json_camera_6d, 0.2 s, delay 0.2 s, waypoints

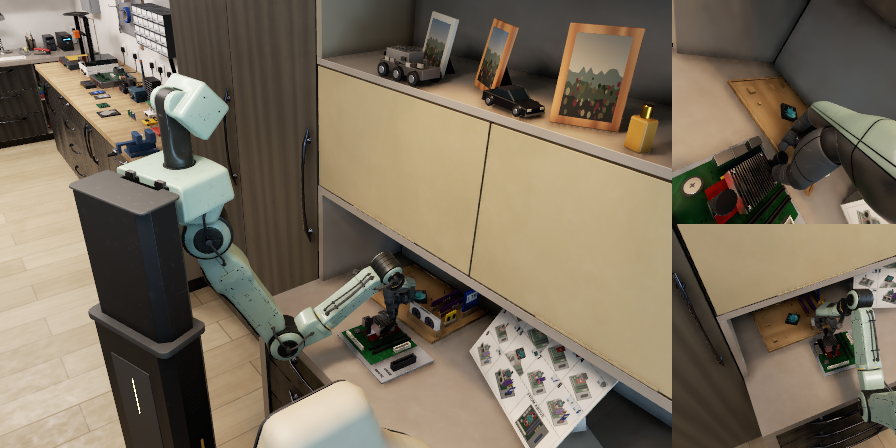R 183 268 1744, -1 88 47, 50 -41 76, 13, tips 17 34 149, 24 78 151, 8 54 85, -14 50 75. Base. Camera 1148, 1 -88 -47
{"arm": {"position": [0.183, 0.268, 1.744], "rotation": [-0.865, -0.241, 0.440, 0.501, -0.406, 0.764], "gripper": 0.013, "thumb": [0.017, 0.034, 0.149], "index": [0.024, 0.078, 0.151], "middle": [0.008, 0.054, 0.085], "ring": [-0.014, 0.050, 0.075]}, "base": [0.000, 0.000, 0.000]}

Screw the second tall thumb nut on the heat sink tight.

{"arm": {"position": [0.183, 0.267, 1.743], "rotation": [-0.866, -0.234, 0.443, 0.501, -0.410, 0.763], "gripper": 0.002, "thumb": [0.003, 0.042, 0.149], "index": [0.037, 0.070, 0.150], "middle": [0.008, 0.053, 0.084], "ring": [-0.014, 0.050, 0.075]}, "base": [0.000, 0.000, 0.000]}
